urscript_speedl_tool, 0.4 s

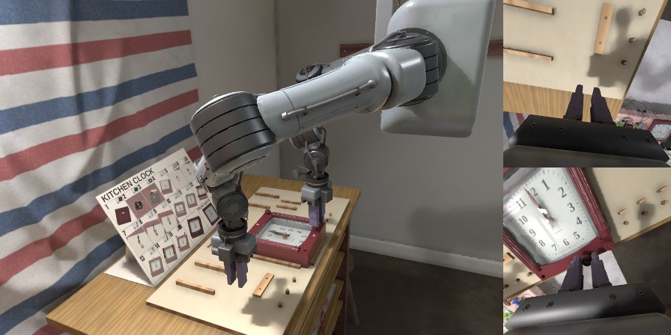R 165 595 1018, 0 100 0, 69 -1 72, 19. L -70 582 739, 0 100 0, 90 0 -43, 18. Base. Camera 697, -2 37 93, 100 6 0

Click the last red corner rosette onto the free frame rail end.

speedl(in_tool([-0.093, -0.217, 0.006, 0.02, 0.01, -0.63]), a=5) # right
rq_move(254) # right
speedl(in_tool([0.000, 0.000, 0.000, 0.00, 0.00, 0.00]), a=5) # left
rq_move(206) # left
set_base([0.000, 0.000, 0.000])
